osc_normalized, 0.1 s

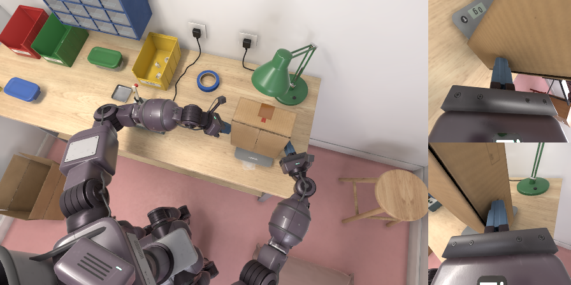R 783 133 161, 24 97 -6, 97 -24 -4, 0. L 620 307 151, 65 -41 -64, -14 -89 43, 0. Camera 436 -20 1090, 11 31 -95, 88 -47 -5

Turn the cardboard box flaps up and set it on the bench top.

[-0.016, 0.007, 0.006, -0.010, 0.018, 0.000, 1.00, -0.015, 0.006, 0.007, 0.003, 0.008, 0.003, 1.00]
